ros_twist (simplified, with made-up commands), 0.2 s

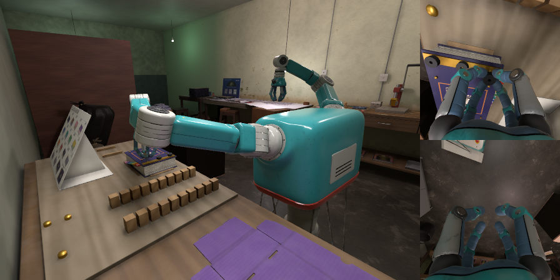R 389 -292 274, 0 -1 -100, 89 -46 0, 28, tips 0 -21 123, 21 0 123, 0 21 124, -21 0 123. L 416 516 103, 0 -2 -100, -88 47 -1, 16, tips 0 14 123, 15 0 123, 0 -15 123, -14 0 123. Base. Camera -369 755 410, 78 -56 -30, -59 -81 -1

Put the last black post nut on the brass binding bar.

right_twist: {linear: {x: 0.000, y: 0.000, z: 0.000}, angular: {x: 0.00, y: 0.00, z: 0.00}}
right_gripper: {position: 0.028}
right_thumb: {thumb_x: 0.000, thumb_y: 0.000, thumb_z: 0.000}
right_index: {index_x: 0.000, index_y: 0.000, index_z: 0.000}
right_middle: {middle_x: 0.000, middle_y: 0.000, middle_z: 0.000}
right_ring: {ring_x: 0.000, ring_y: 0.000, ring_z: 0.000}
left_twist: {linear: {x: 0.002, y: 0.004, z: -0.047}, angular: {x: 0.00, y: 0.00, z: 0.00}}
left_gripper: {position: 0.002}
left_thumb: {thumb_x: 0.000, thumb_y: 0.000, thumb_z: 0.000}
left_index: {index_x: 0.000, index_y: 0.000, index_z: 0.000}
left_middle: {middle_x: 0.000, middle_y: 0.000, middle_z: 0.000}
left_ring: {ring_x: 0.000, ring_y: 0.000, ring_z: 0.000}
cmd_vel: {linear: {x: 0.000, y: 0.000}, angular: {z: 0.00}}
